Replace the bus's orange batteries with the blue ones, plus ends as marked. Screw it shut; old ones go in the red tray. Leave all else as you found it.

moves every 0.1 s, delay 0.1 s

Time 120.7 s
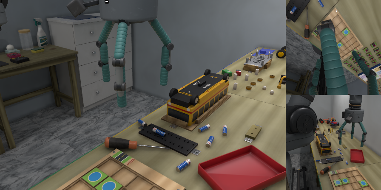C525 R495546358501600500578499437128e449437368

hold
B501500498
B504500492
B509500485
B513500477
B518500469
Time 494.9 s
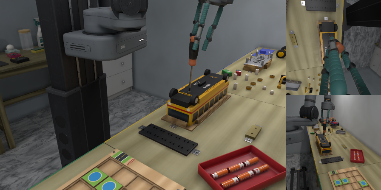C525 R547544447480598499402480503038e513442442

R498502494499559500500
R498502495498559500500
R496502496498559500500
R495502496499559500500
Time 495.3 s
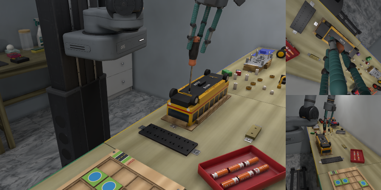C525 R546544445486598515440480577038e508441436

R495502497499559501500e472495495
R495502499499557501500e472496498
R496501500499547501500
R497501500499533501500
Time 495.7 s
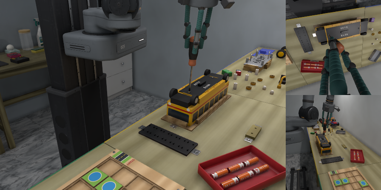C525 R543544444504598520524479595038e493439434

R499502500499518501500
hold
hold
hold
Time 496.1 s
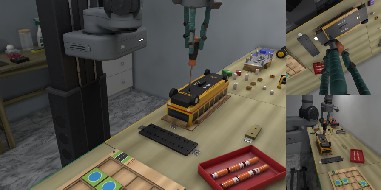C525 R543544444507598519539480590038e491438435

hold
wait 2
R500499499500498501500
R501496499499495501500
R502495499499485500500
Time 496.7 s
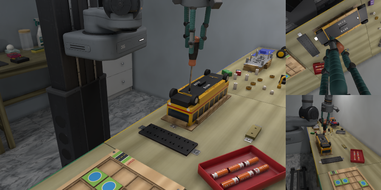C525 R543544444506598520538479590038e491438435

R503495500500474500500
R504497500501460500500
R506499500501448500500
R507501502501443500500
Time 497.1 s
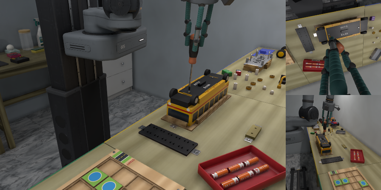C525 R544542444496598520492480598038e500439434

R506501504500442499500
R504500505500442499500
R503499505501443499500
R503500506501442500500
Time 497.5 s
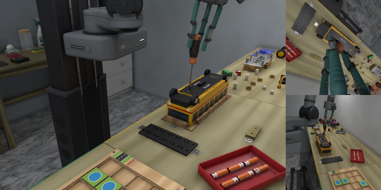C525 R547543445484598511428480566038e508441436

R502500506501442500500
R500500506501442500500
R498500506501442500500
R496500505500443500500
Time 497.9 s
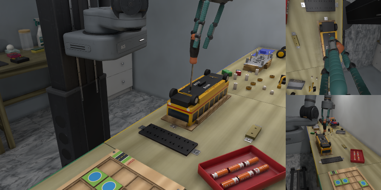C525 R547543447481598495403480487038e511441442

R496499505500443500500
R495499504501443501500
R494500503501442501500
R494500501501442501500
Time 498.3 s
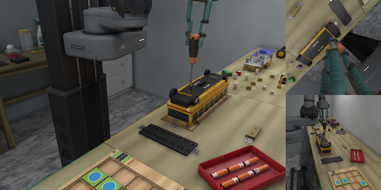C525 R545543450493598481456480413038e503439444

R493500500501443501500
R494500499501443501500
R494500497500443501500
R495500496500443501500
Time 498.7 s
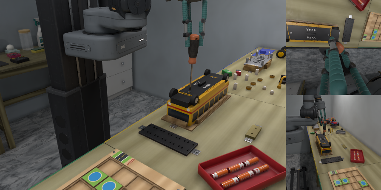C525 R543543450510598483538480410038e491438438

R495500496501444501500
R496500496501454501500
R498500497500467500500
R500499499500483500500
